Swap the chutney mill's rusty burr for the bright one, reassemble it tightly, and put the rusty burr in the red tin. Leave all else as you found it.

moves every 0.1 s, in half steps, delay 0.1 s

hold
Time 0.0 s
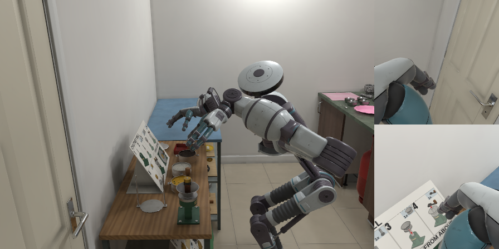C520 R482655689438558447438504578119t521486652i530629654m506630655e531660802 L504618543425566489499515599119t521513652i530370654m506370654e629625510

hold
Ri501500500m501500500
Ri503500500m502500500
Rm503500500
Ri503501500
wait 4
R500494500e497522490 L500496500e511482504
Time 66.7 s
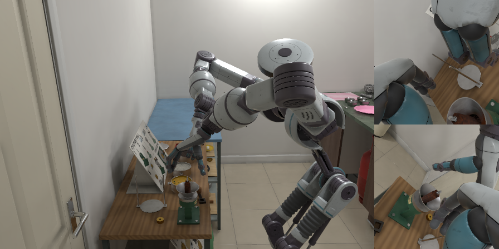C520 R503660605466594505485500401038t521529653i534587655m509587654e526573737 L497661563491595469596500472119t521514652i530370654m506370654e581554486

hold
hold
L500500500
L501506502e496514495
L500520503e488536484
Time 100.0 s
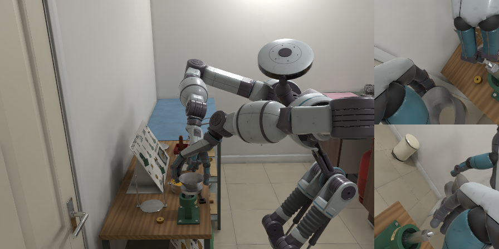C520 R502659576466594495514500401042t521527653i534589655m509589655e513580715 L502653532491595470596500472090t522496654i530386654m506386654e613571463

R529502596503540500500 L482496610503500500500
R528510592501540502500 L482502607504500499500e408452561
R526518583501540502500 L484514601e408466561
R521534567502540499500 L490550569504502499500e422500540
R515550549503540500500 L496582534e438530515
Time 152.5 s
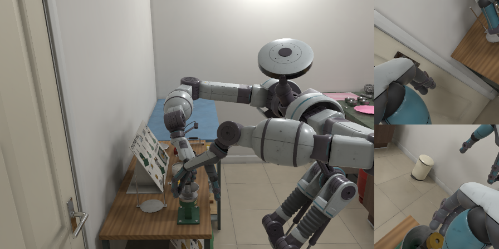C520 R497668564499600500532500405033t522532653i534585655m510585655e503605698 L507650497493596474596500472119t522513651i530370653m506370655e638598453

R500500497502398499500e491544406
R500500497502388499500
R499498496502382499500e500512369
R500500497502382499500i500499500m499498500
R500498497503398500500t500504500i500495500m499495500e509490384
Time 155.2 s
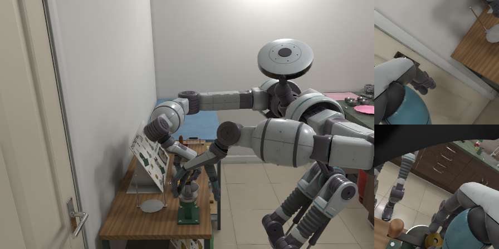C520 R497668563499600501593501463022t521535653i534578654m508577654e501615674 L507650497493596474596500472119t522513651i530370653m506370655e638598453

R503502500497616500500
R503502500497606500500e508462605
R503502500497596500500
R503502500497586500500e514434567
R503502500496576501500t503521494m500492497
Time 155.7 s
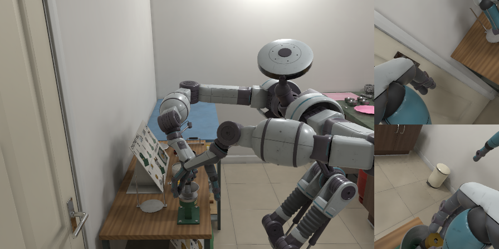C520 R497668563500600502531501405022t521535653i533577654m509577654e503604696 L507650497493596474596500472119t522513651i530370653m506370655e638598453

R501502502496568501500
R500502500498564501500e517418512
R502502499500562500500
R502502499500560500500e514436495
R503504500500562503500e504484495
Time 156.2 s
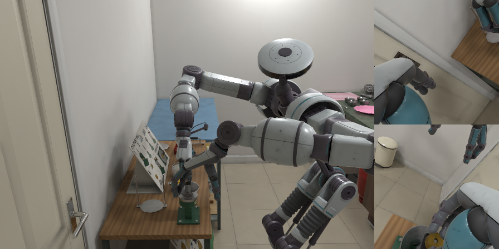C520 R497668563501600500476501403022t521535653i534577654m509578654e507586699 L507650497493596474596499472119t522513651i530370653m506370655e638598453

R503504500500562503500e493528501
R502504499501566502500t504520495i499492497e487544490
R500502500500574500500
R500502497501582502500
R500502497502592503500e494486424
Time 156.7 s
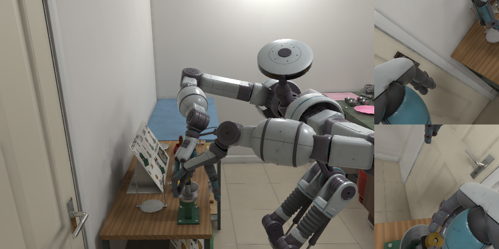C520 R497668563501600499430501428022t522536653i534578654m509578654e505591697 L507650497493596474596499472119t522513651i530370653m506370655e638598453

R500502497502602503500e497478398
R499502498502612503500
R499502498502618503500e504490371
R499502498504610502500t502511497i499495498m500495498
R499502498505588504500t500501500i500499500m500499500
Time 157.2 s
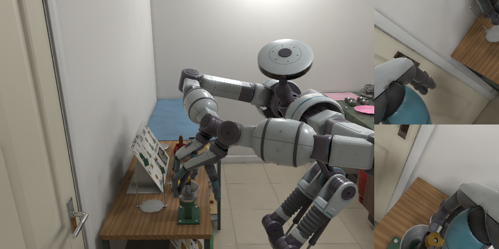C520 R497668563501600498401501512022t522536653i534578654m509578654e504588674 L507650497493596474596499472119t522513651i530370653m506370655e638598453

R500502500504558502500t500499500i500501500m500501500e505508438
Ri500501500
R500502500503490500500t501500500i500501500m500501500
R503502500503454500500t501500500i500502500m500501500
R501500502500422500500t501497500i500504500m500504500e497486571
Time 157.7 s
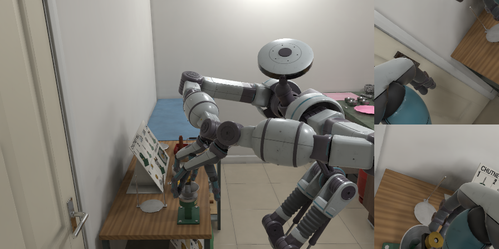C520 R497668563500600500407500538026t521533653i534580654m509580654e505589662 L507650497493596474596499472119t522513651i530370653m506370655e638598453

R501500502497400500500i500504500
R501500502497388500500t500498500i500502500e496502622
R500500503498386497500m500502500
R500498503498392497500m500501500e503518612
R498500504496404498500i499501500e507510588
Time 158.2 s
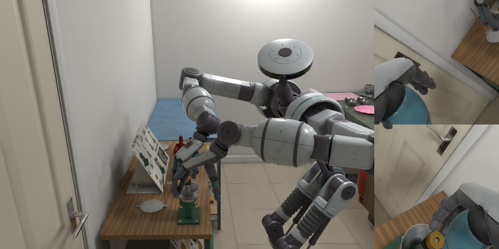C520 R498668563500600502417501445033t522531653i534583654m509585654e504590689 L507650497493596474596500472119t522513651i530370653m506370655e638598453

R498498501496416498500i499501501e510494568
R500498500496422495500
R498500501496428495500e504512538
R496500501496434498500
R496500501496436498500
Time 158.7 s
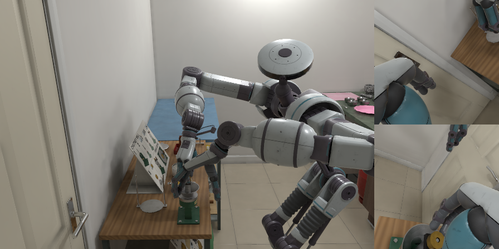C520 R498668563499600501469501405034t522531653i533585655m509585654e506590700 L507650497493596474596500472119t522513651i530370653m506370655e638598453

R500500500498436497500e492544506
R500498500499434496500e490552497
R499498498500434497500
R499502498500434497500e487568477
R499502498500428497500
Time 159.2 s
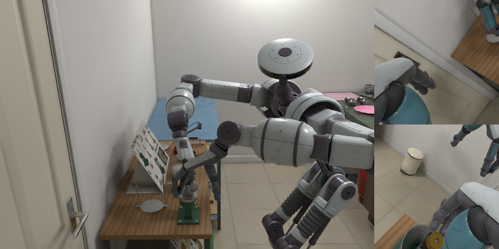C520 R497668563499600500524500403034t522531653i533584655m509585654e503604699 L507650497493596474596500472119t522513651i530370653m506370655e638598453

R499500498500418497500e488562446
R499500498500408497500
R499498498500396497500e490540396
R500500497502386499500
R500498497502380499500e501508368
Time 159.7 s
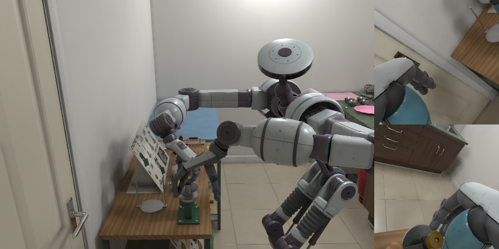C520 R497668564499600498588500452033t522531653i533584655m509585654e501616679 L507650497493596474596499472119t522513651i530370653m506370655e638598453

R500500497504384499500t500503500i500497500m500498500
R500496497504404499500t500505500i500494500m500496500e512488395
R502498499506432501500t500505500i500494500m500496500
R500496500504464502500t499500500m500496500
R501500502t500504499i500497499m500499500
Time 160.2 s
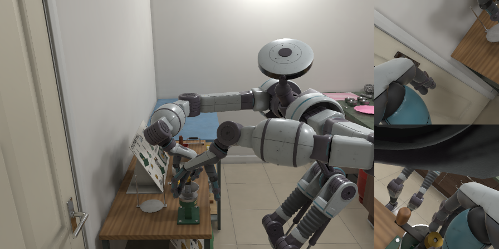C520 R497668563500600499598500520026t522534654i534580655m509581654e502616659 L507650497493596474596499472119t522513651i530370653m506370655e638598453

R498500501503498500500t500513497i499494498m500496499
Rt501520494i499490497m499493497
Rt502517495i499492497m499494497
Rt501513497i499493498m500495498
Rm500496498
hold
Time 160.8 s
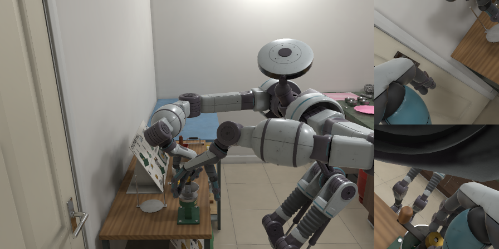C520 R497668563500600500598500522023t521536653i534579655m509579654e502616657 L507650497493596474596500472119t522513651i530370653m506370655e638598453

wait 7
R503500500500534500500e494500532
R503500500500570500500
R501500502500600500500t502514496e490504604
R502500503498612501500t502516495i498492497m500495498
R501500502498618501500t503519494i498491497e498488631
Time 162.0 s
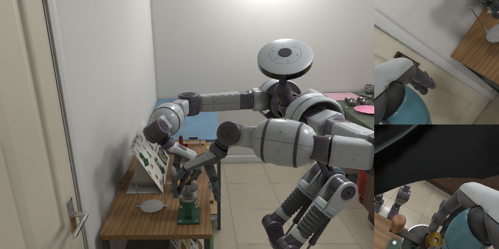C520 R497668563500600501598501483023t521536653i534578655m509579653e501616668 L507650497493596474596500472119t522513651i530370653m506370655e638598453

R503502500497616500500i498490497m500494498
R503500500496606498500e508462608
R503500500494594499500
R503500500496586501500
R503500500498578501500e515426549
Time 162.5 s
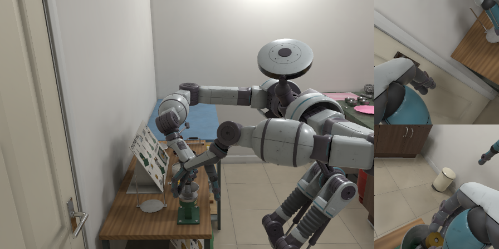C520 R497668563500600501538501407022t521536653i533578654m509578653e503605697 L507650497493596474596500472119t522513651i530370653m506370655e638598453

R503500500498570501500
R502502499498564501500
R500502500498562501500e517418502
R501502502498562501500e512444496
R503502500501562502500e502490499
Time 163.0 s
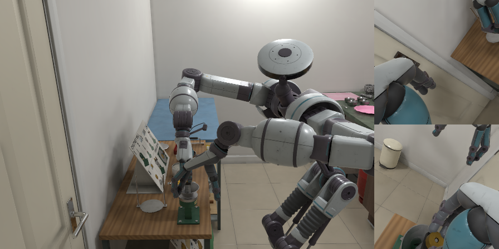C520 R497668563500600500480500402022t520536653i533578654m509579653e507587700 L507650497493596474596500472119t522513651i530370653m506370655e638598453

R502502499501562502500e494518489
R500502500501566502500t505519495
R500500500500576503500
R502502499500584503500e496484442
R500502497502592503500
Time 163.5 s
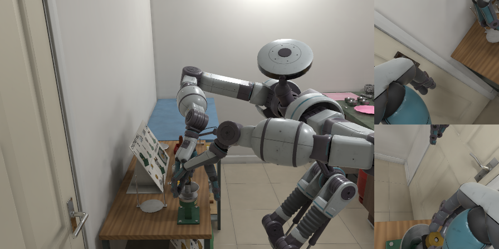C520 R497668563501600499429500430022t521537653i533579655m509579653e505588694 L507650497493596474596499472119t522513651i530370653m506370655e638598453

R500502497504604502500e498476396
R499502498504614502500e501480378
R499500498504618502500
R499500498505608504500t502509498i499494499m500497499e507502381
R500500500505586504500t500501500i500501500m500501500
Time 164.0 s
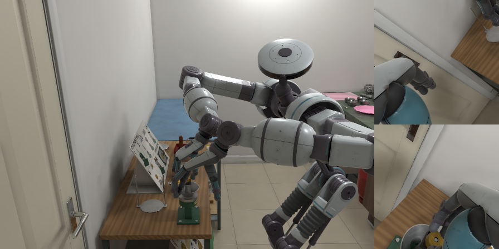C520 R498668563501600498400501504022t522537653i533579654m509579653e505585673 L507650497493596474596499472119t522513651i530370653m506370655e638598453

R500500500504554502500t500499500
R500500500503522500500i500501500m500501500
R498500501501486502500i500501500m500501500e502490506
R498500501501450502500t500499500m500501500
R500500503500420500500t500498500i500503500m500503500e496486574
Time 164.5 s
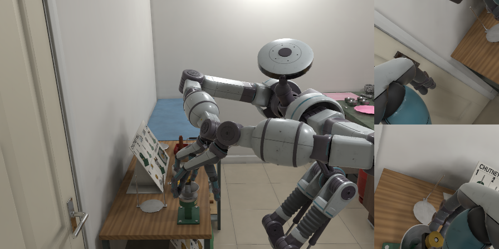C520 R498668563500600500409500541026t521534653i534581655m509581653e505586661 L507650497493596474596499472119t522513651i530370653m506370655e638598453

R500500503499398498500i500502500m500502500
R500500503499386498500e496502622
R500502503498386497500t500499500i500501500
R500498503496392498500e503516612
R498498501496406498500t500499500i500501500m500501501e506508586
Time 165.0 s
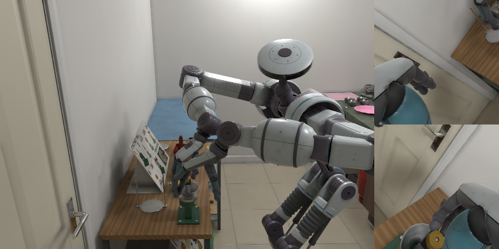C520 R498669563500600502413501451031t521532653i534584655m509583653e505587689 L507650497493596474596500472119t522513651i530370653m506370655e638598453

R498498501496416498500e509496564
R500500500496424498500
R498500501496430495500
R498500501498434497500e498526527
R496498501498438497500e496528518
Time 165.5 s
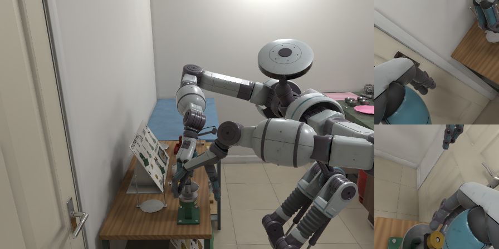C520 R498668563500600501464501407032t521532653i534584655m509584654e506588699 L507650497493596474596500472119t522513651i530370653m506370655e638598453

R497498500496438498500e495534506
R499500498498436497500
R499500498499434498500
R499498498499432498500e485578481
R499500498500426497500
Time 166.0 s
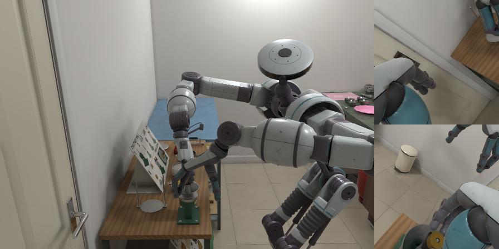C520 R497668563499600500512500401032t521532653i534584655m509584654e504598700 L507650497493596474596500472119t522513651i530370653m506370655e638598453

R499500498500416497500e486566440
R499500498500408497500
R499498498500396497500e491542401
R500502497502386499500
R499498496502380499500e502510365
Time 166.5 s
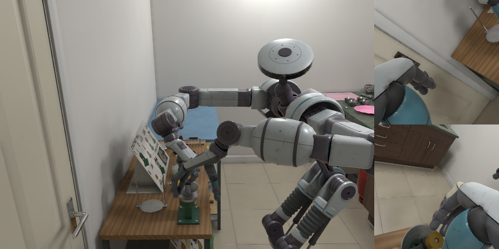C520 R497668564500600499576500435032t521532653i534584655m509584654e501614685 L507650497493596474596499472119t522513651i530370653m506370655e638598453

R500500497503384500500t500502500i500497500m500498500
R500498497503404500500t500505500i500494500m500495500e511488393
R502500499504430499500i500494500
R500498500504462502500t500499500i500499500m500499500
Rt501505499i499497499m500499499
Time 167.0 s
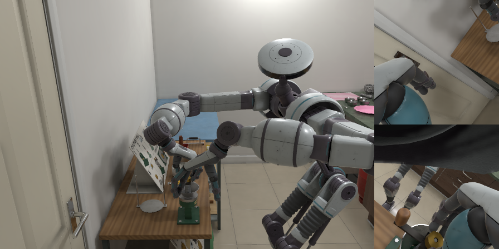C520 R497668563501600499599500516026t521534653i534580655m509580654e502615659 L507650497493596474596499472119t522513651i530370653m506370655e638597453

Rt501514497i499494498m500496498
R500498500502500499500t502521494i499490497m500492497
R500498500
Rt501520494i499489497m500491497
Ri498489497
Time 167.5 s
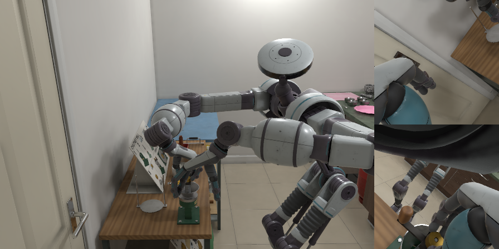C520 R497669563500600500597500522023t522536653i534579655m509579654e502615657 L507650497493596474596499472119t522513651i530370653m506370655e638598453

Rt500515496i498491498m499493498
Rt501513497i499493498m499494498
Rt501516496i499492498m499493498
Rt501514497m500494498
Rt501514496i499493498
Rm500495498
Rt501513496
Rt501513497
hold
R500500500500512500500t501514497
R500500500501544502500e493500541
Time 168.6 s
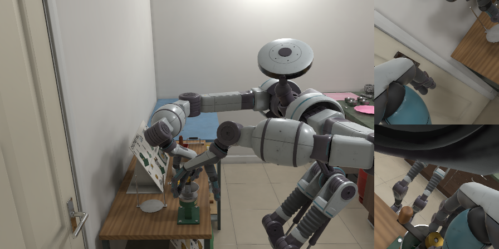C520 R497668563500600500598500522023t521535653i534578655m509579654e502615658 L507650497493596474596500472119t522513651i530370653m506370655e638598453

R501500502501578502500
R501500502498604501500e488500605
R501500502497614500500t502515496i498493498
R501500502497618500500t502516496i498492498m500494498e499482630
R503502500497612500500t503518495i498491497
